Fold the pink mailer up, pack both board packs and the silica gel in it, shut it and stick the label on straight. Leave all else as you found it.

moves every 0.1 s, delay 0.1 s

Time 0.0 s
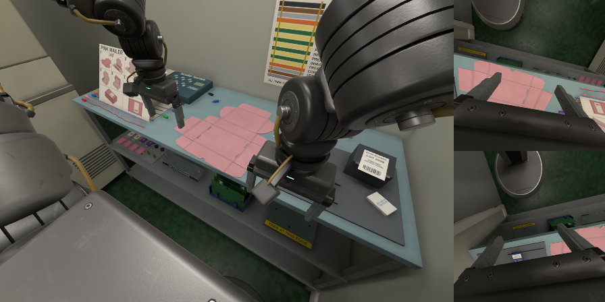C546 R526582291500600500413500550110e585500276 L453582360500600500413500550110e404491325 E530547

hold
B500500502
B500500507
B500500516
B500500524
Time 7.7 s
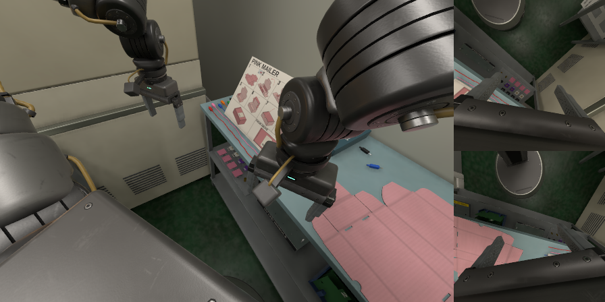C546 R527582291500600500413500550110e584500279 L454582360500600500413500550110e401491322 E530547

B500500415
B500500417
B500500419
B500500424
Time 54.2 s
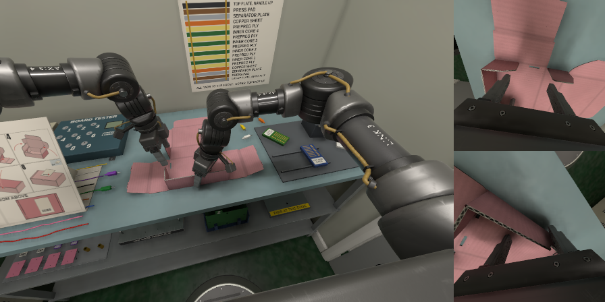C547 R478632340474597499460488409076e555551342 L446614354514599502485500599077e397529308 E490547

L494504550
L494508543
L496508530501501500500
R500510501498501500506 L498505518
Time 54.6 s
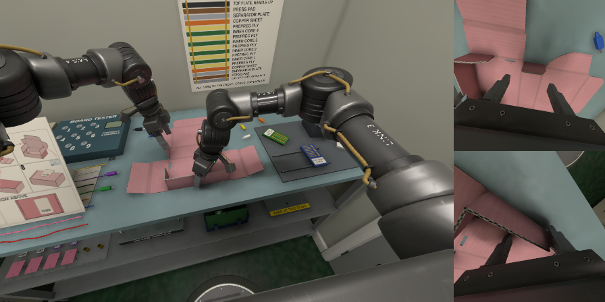C547 R478632340475597499460488409074e555551341 L444614371514599501487500599077e410531313 E490547

L499503509
hold
hold
L499502502
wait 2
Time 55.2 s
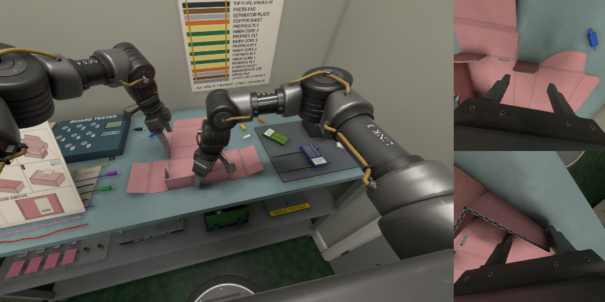C547 R478632340475597499460489409074e554551341 L443615374514599502488499599077e414532314 E490547

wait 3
L499503502499500500500
hold
hold
L500502502
hold
hold
L494524496500495500500e487509499
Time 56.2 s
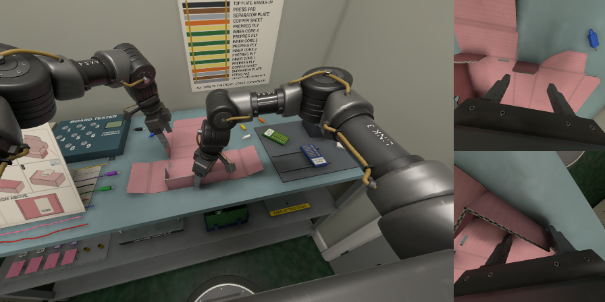C547 R478632340475597499460489409074e554551341 L443615374514599502488500599077e415533315 E490547

L489542490500492500500
L489539487500493500500
R499510501497501500500 L496515490500497500496
L501494490
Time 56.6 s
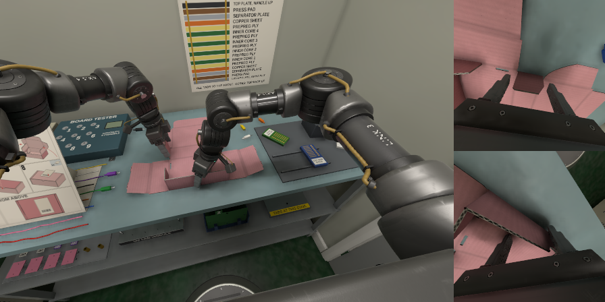C547 R478632340475597499460489409074e555551341 L441627370514599503480500598077e408538314 E490547

L503484489500500500490
L504480484
L504482479499500500482
L505487475
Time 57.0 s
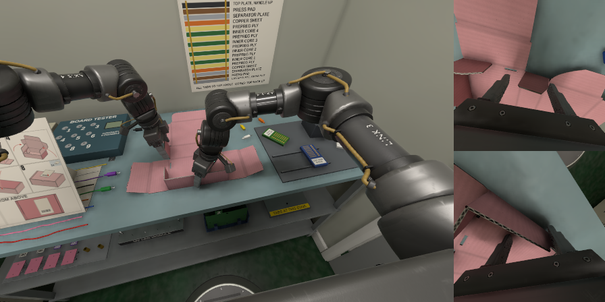C547 R478632340475597499460489409073e554551341 L441621366513599505479498598078e402534311 E490547

L505493474
L504498480
L501501488
hold
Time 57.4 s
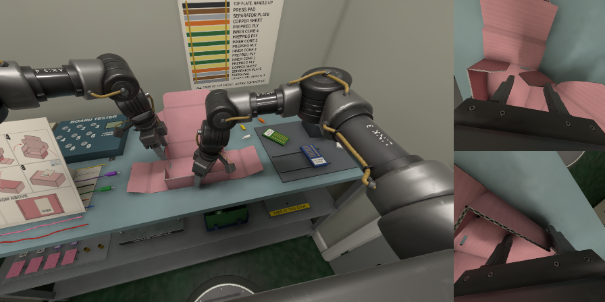C547 R478632340475597499460489409073e554551341 L443617357513599505479498598061e397531308 E490547

hold
L500502500
hold
hold
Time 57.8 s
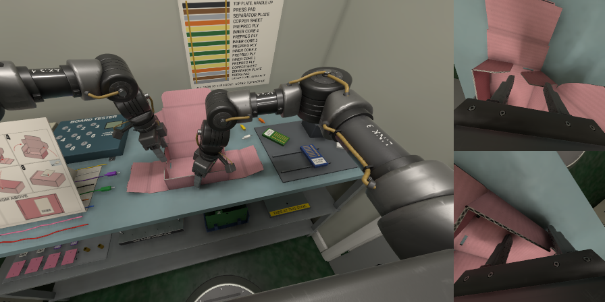C547 R478632340475597499460489409073e554551341 L444617356513599505479498598061e396531308 E490547

hold
L502504489498501500494
L504507479
L504509474e489502495
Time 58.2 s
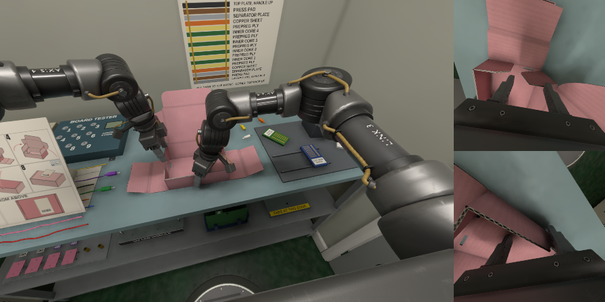C547 R478632340475597499460489409073e554551341 L444616355513599504480499598059e396531308 E490547

L504510478e489502495
L502510487e494504498
L501511496e497505500
L503510501
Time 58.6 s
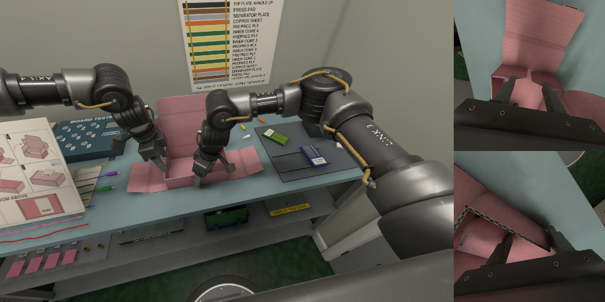C547 R478632340475597499460489409073e554551341 L446619346513599504480499598054e392532306 E490547

L506510501
L508511502
L507511501
L504511501
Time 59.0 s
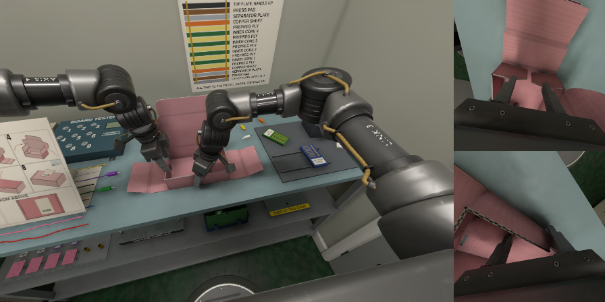C547 R478633340475597499460489409073e554551342 L447619347513599504480499598053e393532307 E490547

hold
hold
hold
R500500499
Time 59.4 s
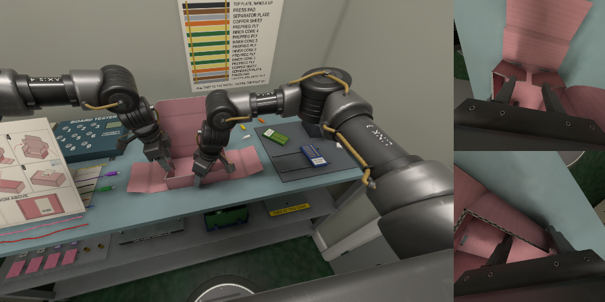C547 R478632340475597499460489409073e554551342 L449620347513599504480499598053e394532308 E490547

R501488498
R500466498e505474499 L499509500499500500500
R502448501500498500460
R511449505503489498500
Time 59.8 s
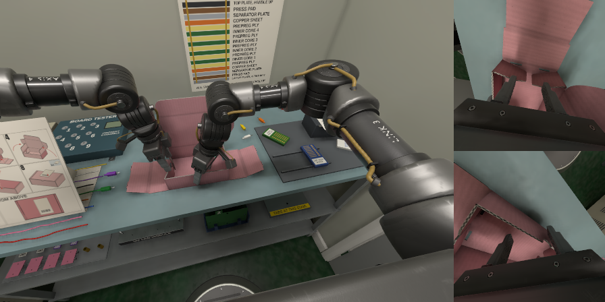C547 R478624339474597497460487410070e555547341 L449619346514599504480499598053e394532307 E490547

R521464509507479495500
R529482512509471493500e510466494
R531495514510468493500e512470494
R532502514510468493500e513478495
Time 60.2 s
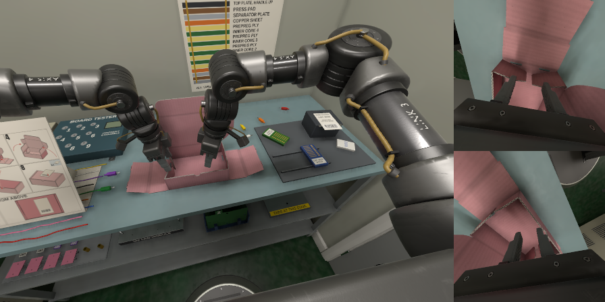C547 R487611342481598500488498401030e559532339 L449619346514599504480499598053e394532307 E490547

R532503514511469493500e514485496
R532503515511468492500e514487496
R532502516511468492500e515488496
R531503515511468492500
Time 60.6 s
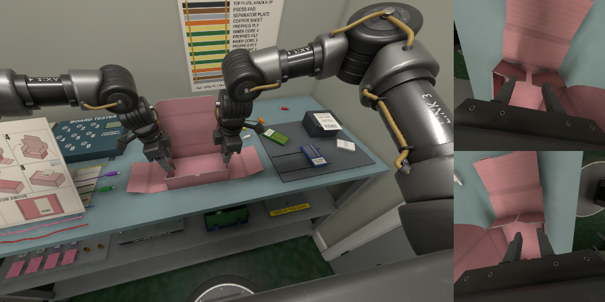C547 R500612348489599509532512406030e565524337 L449619347514599504480499598053e394532307 E490547

R531502515511468493500
R531503514510468493500
R531502515511468493500
R531502515511468492500
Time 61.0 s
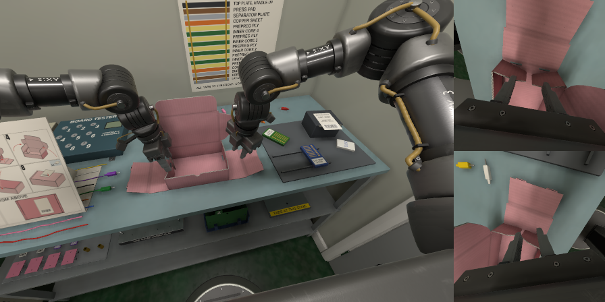C547 R512612353492598519570519431030e573522336 L449620347514599504480499598053e394532307 E490547

R530502515511468492500
R530502515511468492500
R530502515511468493500
R529502515511468493500
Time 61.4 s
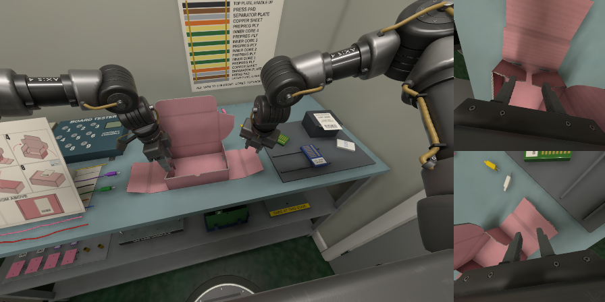C547 R525613359491595531594518471030e584521334 L449620347514599504480499598053e394532307 E490547

R528505514510469493470
R523515512509474494500
R518524509507480495500
R510522506504488497500
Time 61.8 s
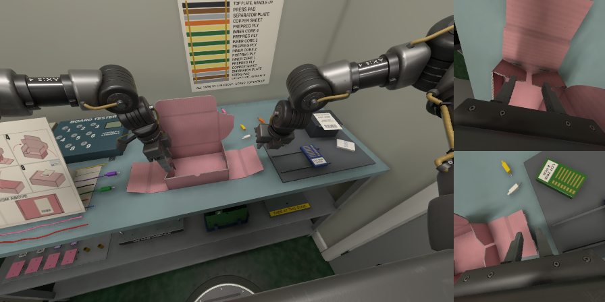C547 R535616363485591539599511510019e598526331 L449619347514599504480499598054e394532307 E490547

R505514504502493498500
R501506502
R500502501
hold
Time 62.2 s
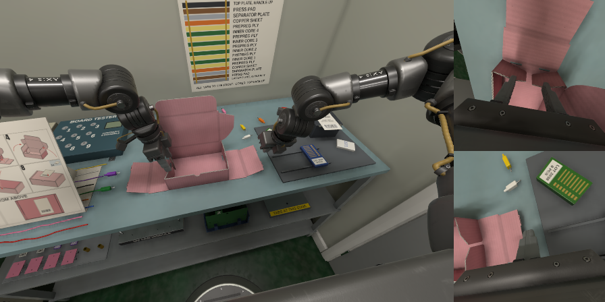C547 R537621364484590540598509520000e602531330 L449620347514599504480499598053e394532307 E490547

hold
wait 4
R496521500500500501500
R493539500499500502500
R489536498499500504500
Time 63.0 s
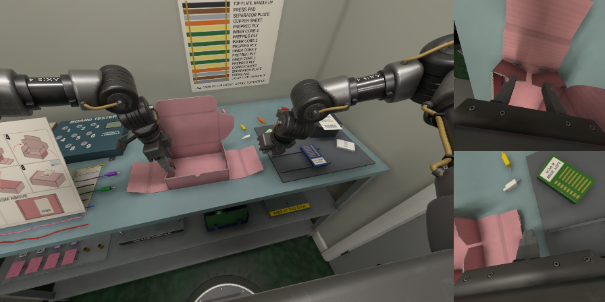C547 R537626364484590540598509519000e602533331 L449620347514599504480499598054e394532307 E490547

R486513499499500506500e500512502
R486495498499500506500e502499499
R489487498499500504500e499492499
R488483498500499501500
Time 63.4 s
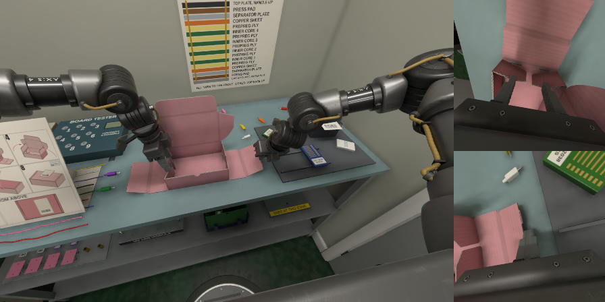C547 R532630363478589539597516519000e602539332 L449620347514599504480499598053e394532307 E490547

R487480498500499498500
R485477498501500495500
R485475498501500493500
R482474498501500492500
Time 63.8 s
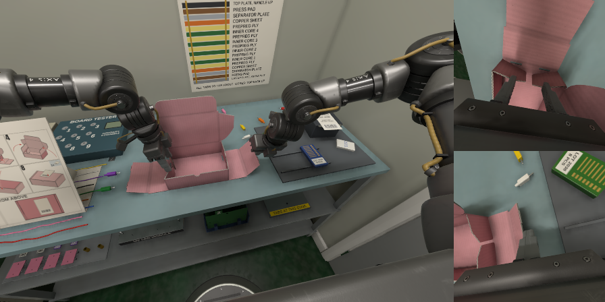C547 R528622362481590540597513519000e597533333 L449620346514599504480499598054e394532307 E490547

R481475498501500493500
R480476498501500494500
R483479498501500494500e468474498
R487485499501500496500e476481498
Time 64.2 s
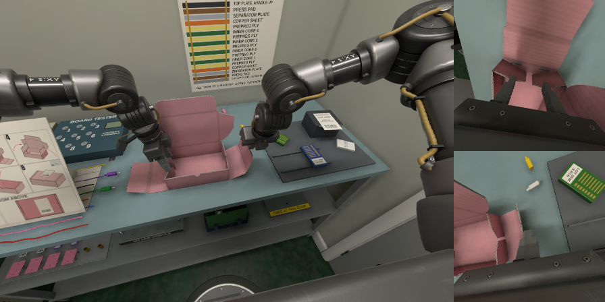C547 R521612361488591541598504520000e584523334 L449620346514599503480500598054e394532307 E490547

R492492500501500497500
R496497500
hold
hold
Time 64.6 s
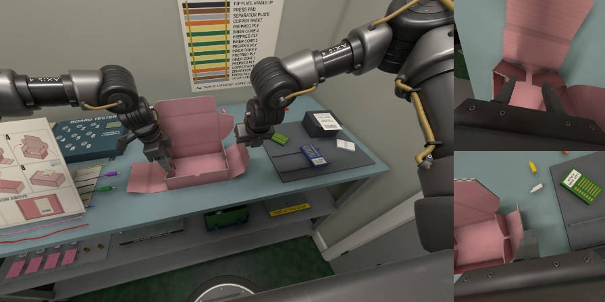C547 R518609360492591542598500520000e577518334 L449620346514599503480499598053e394532307 E490547

hold
R487496500503500501500
R475493499505500501520
R469493500505500501500
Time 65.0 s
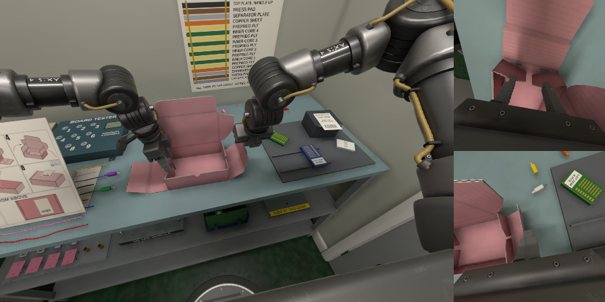C547 R514608360491589545598500520000e573517334 L449620347514599504480499598054e394532307 E490547

R471496501504500501540
R476499503503500501540
R481502505502500501540
R484504507502500500531
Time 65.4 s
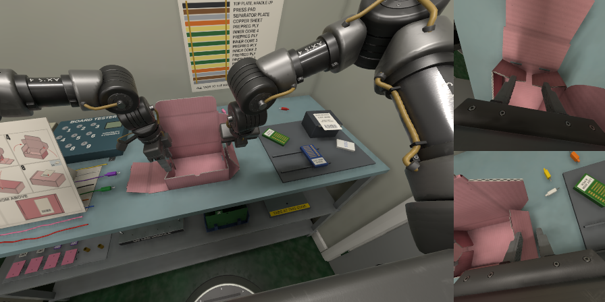C547 R506606360490587548598500520036e565516334 L449620347514599504480499598054e394532307 E490547

R485507507502500500500
R485510506503500500500
R485514505503500501500
R487516502503500500500
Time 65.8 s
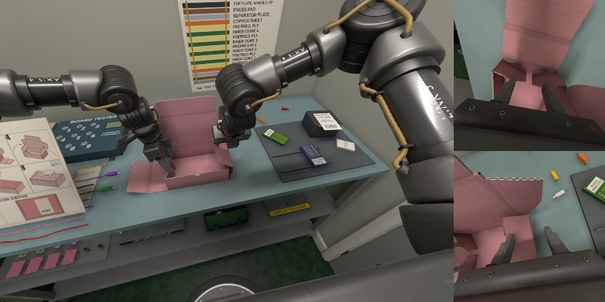C547 R500609362490585551598500520060e559518335 L449620347514599504480499598054e394532307 E490547

R489518501502500500500
R492518500502500500500
R494518501502500500496e487511502
R496517501503500500500e488509501
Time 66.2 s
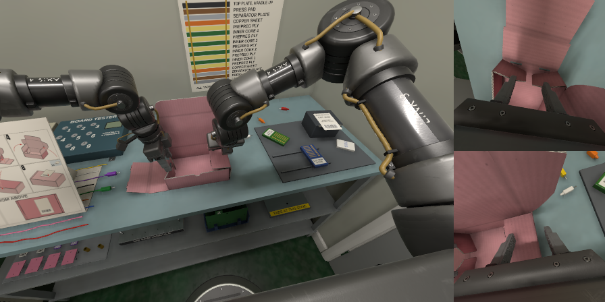C547 R496615362489584554598500520060e553523336 L449620347514599504480499598053e394532307 E490547

R496517500503500500493
R497517500504500495500
R498516501506500490494
R500516501506500486500
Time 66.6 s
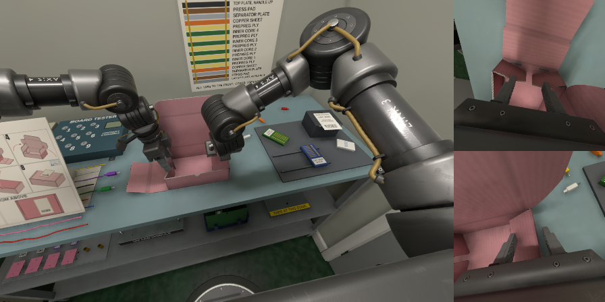C547 R494621362492581558598496520047e547527336 L449619346514599504480499598054e394532307 E490547

R503516502504500485496
R505516502501500489500
R505512503
R504508502
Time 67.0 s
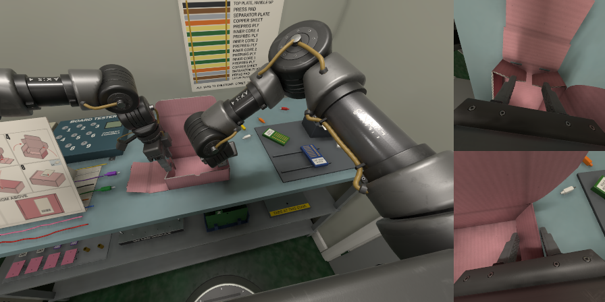C547 R496626362504578562596480519043e535531334 L449619347514599504480499598054e394532307 E490547

R504505502500500500486
R505504502
R506504503500500499490
R506504503500501498490
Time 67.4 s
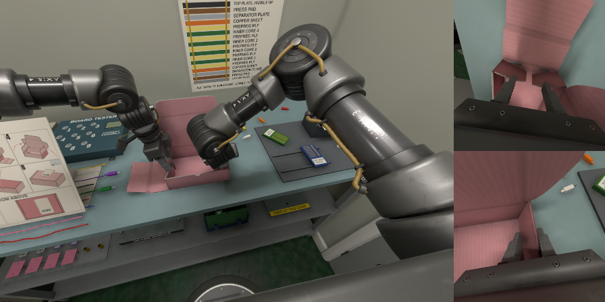C547 R497627362503578562596480520030e535532335 L449619347514599504480499598054e394532307 E490547

R504504502500501499490
R503503502500501499490
R502503502500501498490
R502503502500501498490
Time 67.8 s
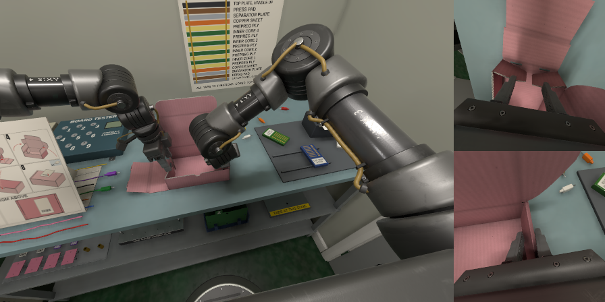C547 R497627362502578562596481520023e536532335 L449619347514599504480499598054e394532307 E490547

hold
hold
hold
R501503502500501498490
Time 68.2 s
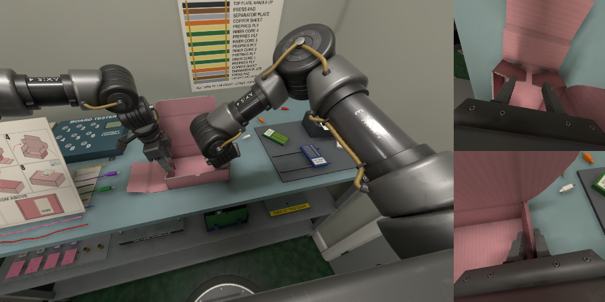C547 R497627362502579562596481520021e537532336 L449619347514599504480499598054e394532307 E490547

R501503502500501500507
R500503502499501504507
R500504501499501508507
R500505502498501511500
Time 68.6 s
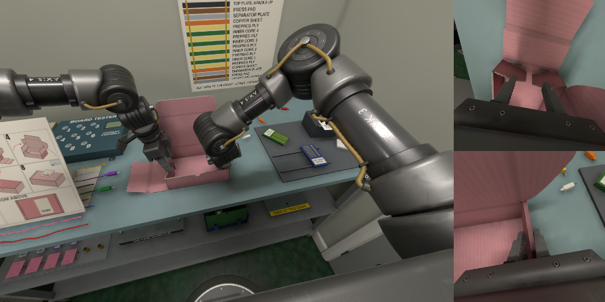C547 R498627362498579561597488520018e541532337 L449619347514599504480499598054e394532307 E490547

R499507502498501510500
R500511502499500505507
R501513502500499501507
R501516502501499500507
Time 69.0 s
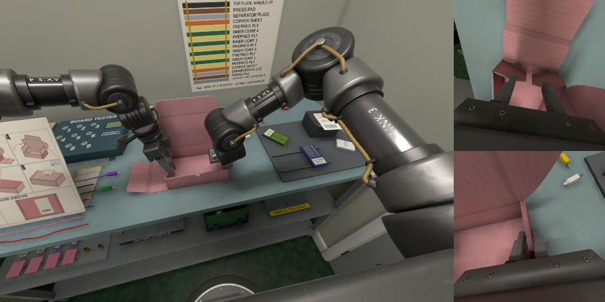C547 R497629362491581558598497519016e547534339 L449620347514599504480499598054e394532307 E490547

R501516503
R501516503
hold
R500514504505498501507
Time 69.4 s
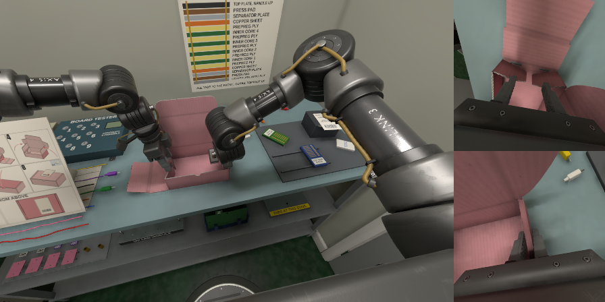C547 R497630362492583556598497518016e548535339 L449620347514599504480499598054e394532308 E490547

R500510504
R500505504
R500500504506498501525e496498499
R500496504
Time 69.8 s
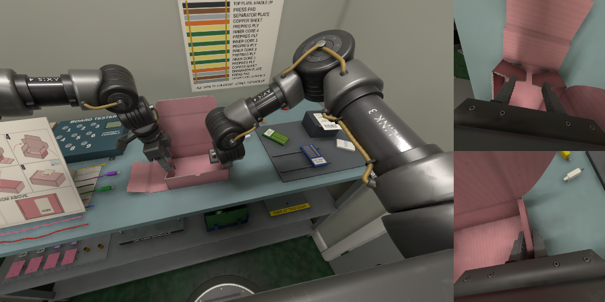C547 R497630362493583556598497518015e547534338 L449619347514599503480499598054e394532307 E490547

R499487502503498501500
R499475499498498502500
R502469494492499501500
R507472489488500497500
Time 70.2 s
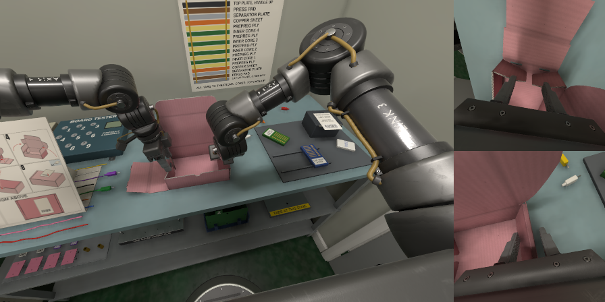C547 R498623361491583555598499519041e549530338 L449619346514599503480500598054e394532307 E490547

R510479486486500492500
R510482485485500490500
R510486488488501492500
R509491494
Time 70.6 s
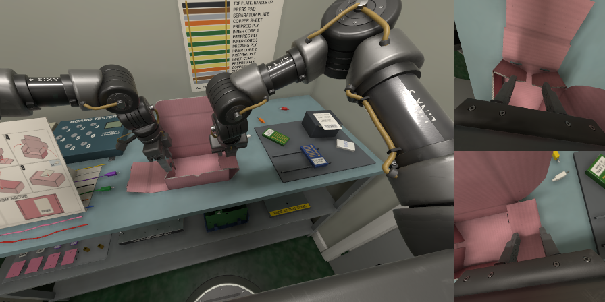C547 R501614355499592538598493520040e553521336 L449620346514599504480499598053e394532307 E490547

R508497500
hold
hold
hold
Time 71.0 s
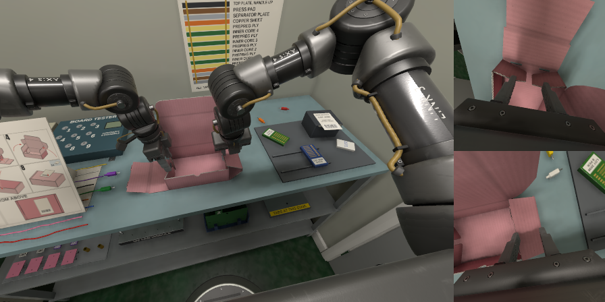C547 R504613354501594535598491519040e555518335 L449620346514599504480499598053e394532307 E490547

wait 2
R501486505500500507525e522491498
R503474509500501515500e546488496
R506474513501501524500
R507487515501501528500
